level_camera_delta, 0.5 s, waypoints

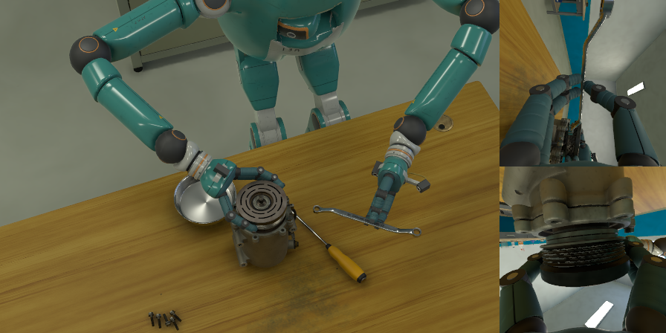R -38 1538 917, 82 35 -45, 48 -2 88, 97, tips 0 -56 145, 12 57 147, -12 59 147. L 194 1524 873, -41 5 -91, -1 -100 -5, 1, tips 0 9 145, 12 -9 146, -12 -9 146. Camera 1729, -4 83 55, 100 4 0

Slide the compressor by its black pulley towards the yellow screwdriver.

R505480531498498499485t500531499i500471499m500470500 L500498503500500500499t500488495i500511495m500512495
